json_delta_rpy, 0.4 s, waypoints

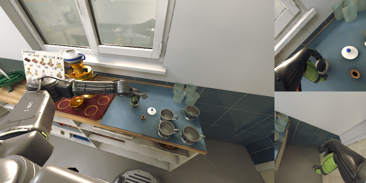R 341 -442 302, -1 -1 -100, 88 -48 0, 38, tips 15 10 124, 15 84 125, 6 43 74, -10 40 66, -22 39 60. L 498 135 67, -1 0 -100, -99 14 1, 58, tips 15 -10 125, 24 -83 125, 6 -83 125, -10 -41 61, -21 -40 55. Base. Head 14 43. Camera 102 19 545, 71 18 -68, 25 -97 0

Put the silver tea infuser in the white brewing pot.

{"right": {"position": {"x": -0.6, "y": 0.5, "z": 0.1}, "grip": 0.40, "thumb": {"thumb_x": 0.0, "thumb_y": 0.1, "thumb_z": 0.0}, "index": {"index_x": 0.3, "index_y": -0.3, "index_z": 0.0}, "middle": {"middle_x": 0.0, "middle_y": 0.0, "middle_z": 0.1}, "ring": {"ring_x": 0.0, "ring_y": 0.1, "ring_z": -0.5}, "little": {"little_x": 0.2, "little_y": 0.0, "little_z": 0.1}}, "left": {"position": {"x": -9.2, "y": 109.1, "z": 115.9}, "rotation": {"roll": 0.0, "pitch": -0.1, "yaw": 10.2}, "grip": 0.45, "thumb": {"thumb_x": 0.0, "thumb_y": -3.6, "thumb_z": -0.1}, "index": {"index_x": -0.2, "index_y": 0.8, "index_z": 0.0}, "middle": {"middle_x": 0.0, "middle_y": 2.4, "middle_z": -0.4}, "ring": {"ring_x": -0.1, "ring_y": -0.2, "ring_z": -0.1}, "little": {"little_x": 0.8, "little_y": -0.1, "little_z": 0.6}}, "base": {"forward": 0.0, "left": 0.1, "turn_left": 0.0}, "head": {"pan": -0.1, "tilt": 0.0}}
